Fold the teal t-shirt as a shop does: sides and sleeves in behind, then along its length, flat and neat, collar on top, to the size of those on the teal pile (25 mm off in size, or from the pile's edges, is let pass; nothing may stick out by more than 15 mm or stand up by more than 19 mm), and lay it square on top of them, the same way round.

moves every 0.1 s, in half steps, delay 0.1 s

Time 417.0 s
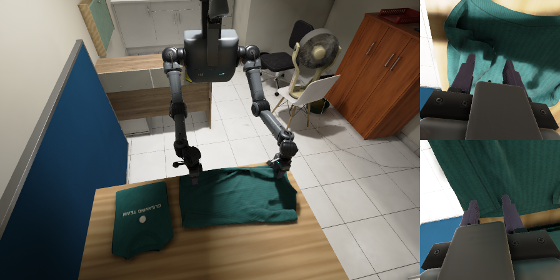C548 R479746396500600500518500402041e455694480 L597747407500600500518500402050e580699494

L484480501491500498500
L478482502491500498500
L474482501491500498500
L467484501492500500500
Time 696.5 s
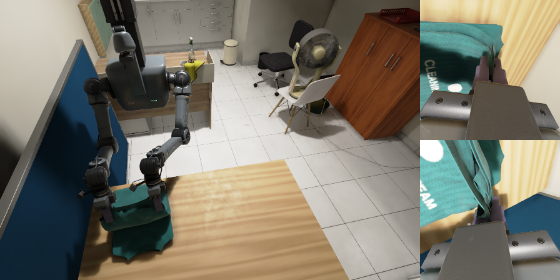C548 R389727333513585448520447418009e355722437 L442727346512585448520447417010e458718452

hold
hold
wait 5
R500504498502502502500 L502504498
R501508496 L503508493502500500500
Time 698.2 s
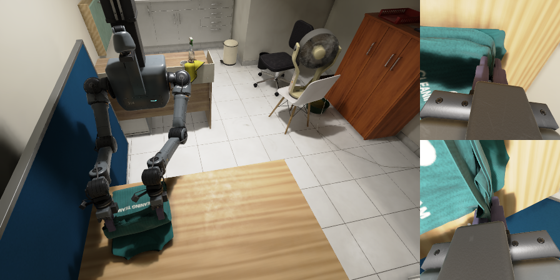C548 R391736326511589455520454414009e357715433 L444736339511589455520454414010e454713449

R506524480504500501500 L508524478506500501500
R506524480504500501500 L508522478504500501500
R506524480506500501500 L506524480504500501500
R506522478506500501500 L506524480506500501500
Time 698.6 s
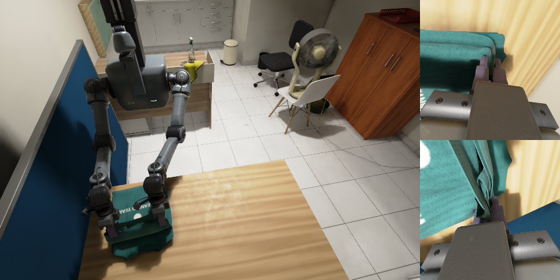C548 R393741322509591459521458412009e358709429 L445741334510591459521458412010e452707445

R504522481506500501500 L505522483506500501500
R503520485504500501500 L503518487505500503500
R500514492502500502500 L503516493504500501500
R500510498502500502500 L501510496
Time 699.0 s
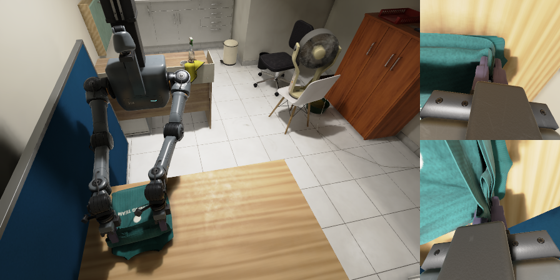C548 R394746318509593463522462410009e360698424 L446746330509592463522462410010e451697441

R500506498 L500504498
L500502500
hold
hold
hold
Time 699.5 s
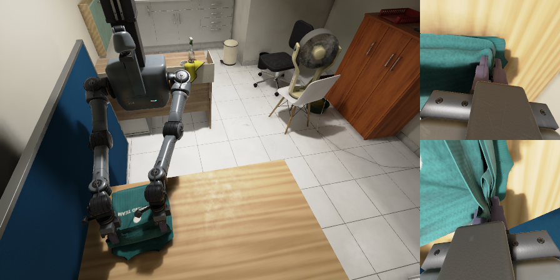C548 R394747318509593464522463410009e360695423 L446747330509593463521462410010e450694440

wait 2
R498498502 L500498502
R497494507498502500500 L499492506498500500500
R497488513496502499500 L497486513496500501500
R495482517494500499500 L496482519496500499500
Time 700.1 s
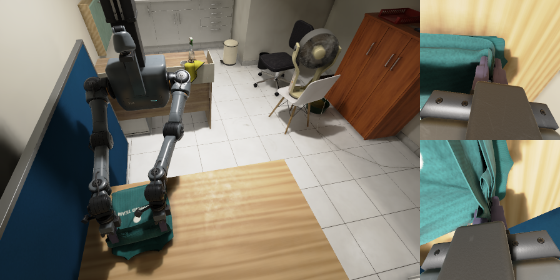C548 R394746318508593464521463410009e360698424 L446746330509592463521462410010e451697441

R495474524492500500500 L495476524493500497500
R495468526491500498500 L493470526491500498500
R494468530491500498500 L492468530491500498497
R492468530491500498500 L492468530491500498500
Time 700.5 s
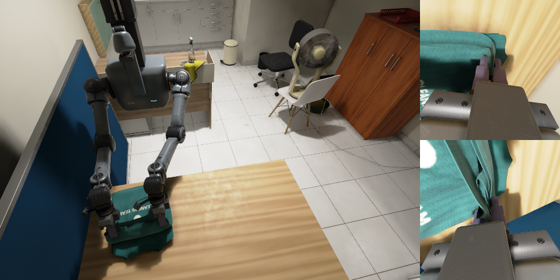C548 R392740323509590458521457412009e358710430 L445740336510590458521457412010e453709446

R492468530491500498500 L492468530491500498500
R492468532491500498500 L492468532491500498500
R492470532491500498500 L492470532491498498500
R492470532491500498500 L492470530491498498500
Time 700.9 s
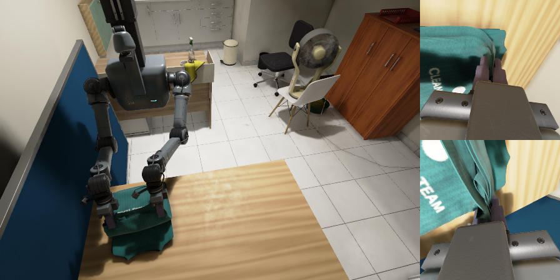C548 R391733330511587452520450415009e355719436 L443733343511587451520450416010e456717452

R494468530491498498500 L492468530491500498500
R494468530489498498500 L492468530491500498500
R492468530489500498500 L492468530489500496500
R492468532489500498500 L492470532489500496500
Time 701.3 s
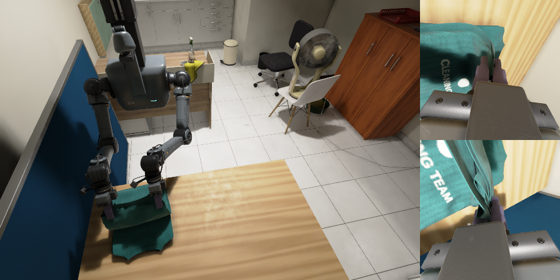C548 R389726337513583445519444420009e353726441 L441726350513583445520444420010e461722455

R494468530489500496500 L492470530489500498500
R493470528489500496500 L491468528489500498500
R493474524491500498500 L493474524491500498500
R494480520494500499500 L496480519493500497500
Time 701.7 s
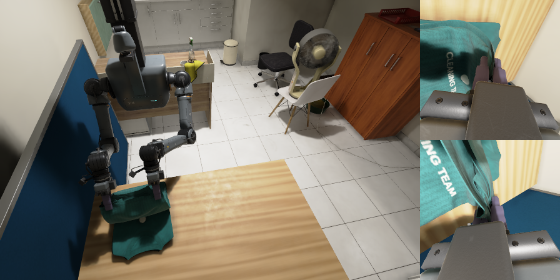C548 R387719344515578439518437425009e351730445 L439719357515577438518437425010e467724458

R497486513496500499500 L497484513496500499500
R499490506496500499500 L500490508496500499500
R500494502
L500498500
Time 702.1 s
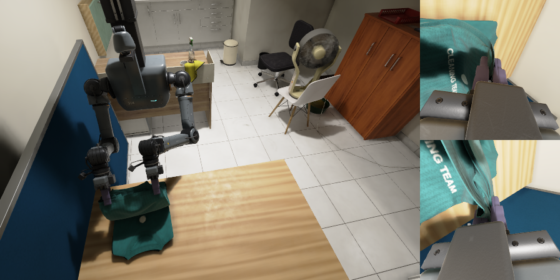C548 R387716348515575435517434427009e350732447 L439716360516574435517433428010e470724458

R500500500
hold
L500500500
hold
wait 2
